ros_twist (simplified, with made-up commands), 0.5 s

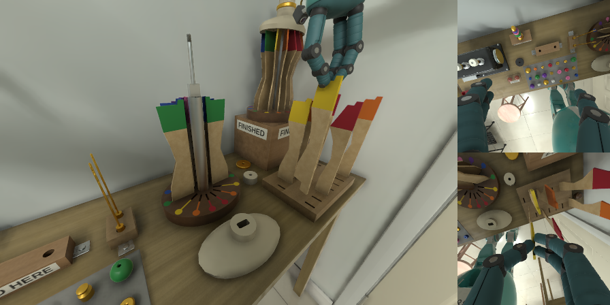R 416 -286 1050, -15 -8 -99, 4 -100 8, 0, tips 0 -8 145, 12 8 146, -12 7 146. L 340 322 1126, 1 0 -100, 0 -100 0, 126, tips 0 75 145, 12 -74 147, -12 -74 147. Base. Head -19 27. Camera 195 -30 1054, 84 -29 -45, -32 -95 0

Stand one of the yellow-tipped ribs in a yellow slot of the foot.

right_twist: {linear: {x: 0.058, y: 0.088, z: 0.008}, angular: {x: 0.00, y: 0.02, z: -0.98}}
right_gripper: {position: 0.000}
right_thumb: {thumb_x: 0.000, thumb_y: 0.000, thumb_z: 0.000}
right_index: {index_x: 0.000, index_y: 0.000, index_z: 0.000}
right_middle: {middle_x: 0.000, middle_y: 0.000, middle_z: 0.000}
left_twist: {linear: {x: 0.000, y: 0.000, z: 0.000}, angular: {x: 0.00, y: 0.00, z: 0.00}}
left_gripper: {position: 0.126}
left_thumb: {thumb_x: 0.000, thumb_y: 0.000, thumb_z: 0.000}
left_index: {index_x: 0.000, index_y: 0.000, index_z: 0.000}
left_middle: {middle_x: 0.000, middle_y: 0.000, middle_z: 0.000}
cmd_vel: {linear: {x: 0.000, y: 0.000}, angular: {z: 0.000}}
head: {pan: 0.00, tilt: 0.00}
